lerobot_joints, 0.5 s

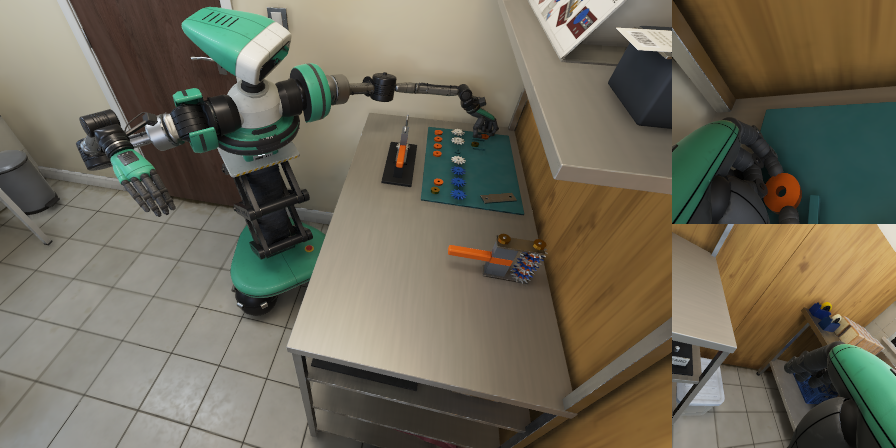R joints 144 111 -92 130 -83 72 -172, 415 -366 252, 30 9 -95, 92 25 31, 96, tips 15 -12 123, 21 106 124, 4 106 125, -13 107 122, -28 104 102. L joints -6 81 25 36 86 -46 22, 341 882 4, 32 -10 -94, -25 -97 1, 16, tips 17 -24 106, 17 -67 107, 6 -44 68, -10 -41 61, -21 -40 54. Torso joints 166. Base. Camera 1179 -293 815, -62 33 -71, 48 88 -1
{"right_j1.pos": 143.9, "right_j2.pos": 111.0, "right_j3.pos": -92.2, "right_j4.pos": 130.3, "right_j5.pos": -83.4, "right_j6.pos": 71.7, "right_j7.pos": -172.1, "right_grip.pos": 100, "right_thumb_x.pos": 15.0, "right_thumb_y.pos": -12.1, "right_thumb_z.pos": 123.1, "right_index_x.pos": 21.1, "right_index_y.pos": 105.7, "right_index_z.pos": 124.2, "right_middle_x.pos": 4.0, "right_middle_y.pos": 106.3, "right_middle_z.pos": 125.3, "right_ring_x.pos": -12.5, "right_ring_y.pos": 106.7, "right_ring_z.pos": 121.6, "right_little_x.pos": -28.1, "right_little_y.pos": 104.4, "right_little_z.pos": 102.2, "left_j1.pos": -5.7, "left_j2.pos": 80.5, "left_j3.pos": 24.6, "left_j4.pos": 35.5, "left_j5.pos": 86.2, "left_j6.pos": -45.7, "left_j7.pos": 21.7, "left_grip.pos": 16, "left_thumb_x.pos": 16.7, "left_thumb_y.pos": -24.4, "left_thumb_z.pos": 106.0, "left_index_x.pos": 17.3, "left_index_y.pos": -66.7, "left_index_z.pos": 107.4, "left_middle_x.pos": 6.4, "left_middle_y.pos": -43.7, "left_middle_z.pos": 68.3, "left_ring_x.pos": -9.7, "left_ring_y.pos": -40.8, "left_ring_z.pos": 60.6, "left_little_x.pos": -21.3, "left_little_y.pos": -40.2, "left_little_z.pos": 54.5, "t1.pos": 166.0, "forward.pos": 0.0, "left.pos": 0.0, "turn_left.pos": 0.0}

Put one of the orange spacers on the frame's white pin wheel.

{"right_j1.pos": 143.3, "right_j2.pos": 111.6, "right_j3.pos": -91.1, "right_j4.pos": 130.8, "right_j5.pos": -86.0, "right_j6.pos": 72.5, "right_j7.pos": -169.1, "right_grip.pos": 100, "right_thumb_x.pos": 14.9, "right_thumb_y.pos": -12.0, "right_thumb_z.pos": 123.1, "right_index_x.pos": 21.1, "right_index_y.pos": 105.6, "right_index_z.pos": 124.2, "right_middle_x.pos": 3.9, "right_middle_y.pos": 106.3, "right_middle_z.pos": 125.3, "right_ring_x.pos": -12.6, "right_ring_y.pos": 106.7, "right_ring_z.pos": 121.6, "right_little_x.pos": -28.2, "right_little_y.pos": 104.3, "right_little_z.pos": 102.2, "left_j1.pos": -11.5, "left_j2.pos": 80.7, "left_j3.pos": 36.7, "left_j4.pos": 37.7, "left_j5.pos": 80.5, "left_j6.pos": -50.1, "left_j7.pos": 23.1, "left_grip.pos": 14, "left_thumb_x.pos": 16.6, "left_thumb_y.pos": -25.7, "left_thumb_z.pos": 105.9, "left_index_x.pos": 17.8, "left_index_y.pos": -63.4, "left_index_z.pos": 106.4, "left_middle_x.pos": 6.4, "left_middle_y.pos": -43.7, "left_middle_z.pos": 68.1, "left_ring_x.pos": -9.8, "left_ring_y.pos": -40.5, "left_ring_z.pos": 60.7, "left_little_x.pos": -21.0, "left_little_y.pos": -39.6, "left_little_z.pos": 54.7, "t1.pos": 165.9, "forward.pos": -0.1, "left.pos": 0.0, "turn_left.pos": 0.0}
